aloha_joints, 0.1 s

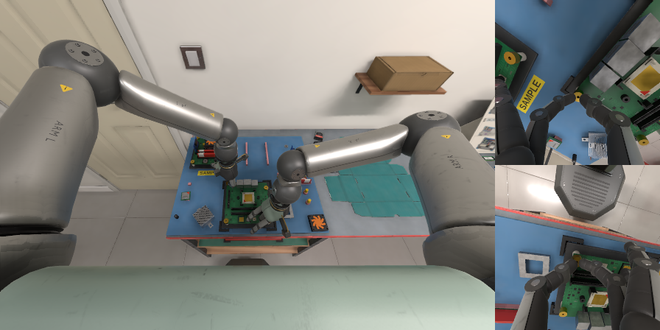R joints 83 29 -108 129 -72 -18 78, 327 -85 62, -2 9 -100, -31 95 9, 1, tips 0 -9 143, 23 78 145, 0 10 146, -23 78 145. L joints 104 11 -131 103 -54 1 -148, 493 83 65, 8 7 -99, -83 -55 -10, 5, tips 0 12 145, 23 -102 130, 0 -10 147, -23 -103 129. Torso joints 774. Base. Head 0 54. Camera 127 -1 691, 58 0 -81, 0 -100 0
[1.811, 0.185, -2.284, 1.789, -0.939, 0.013, -2.583, 0.04, 0.000, 0.012, 0.145, 0.023, -0.102, 0.130, 0.000, -0.010, 0.147, -0.023, -0.103, 0.129, 1.446, 0.511, -1.885, 2.247, -1.250, -0.310, 1.369, 0.01, 0.000, -0.009, 0.143, 0.023, 0.078, 0.145, 0.000, 0.010, 0.146, -0.023, 0.078, 0.145, 0.774, 0.000, 0.000, 0.000, -0.001, 0.944]

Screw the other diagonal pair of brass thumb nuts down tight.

[1.821, 0.191, -2.280, 1.800, -0.943, 0.017, -2.583, 0.03, 0.000, 0.012, 0.145, 0.023, -0.103, 0.129, 0.000, -0.010, 0.146, -0.023, -0.103, 0.129, 1.454, 0.511, -1.877, 2.260, -1.259, -0.307, 1.392, 0.00, 0.000, 0.001, 0.139, 0.023, 0.078, 0.145, 0.000, -0.010, 0.136, -0.023, 0.078, 0.145, 0.774, 0.000, 0.000, 0.000, -0.001, 0.944]
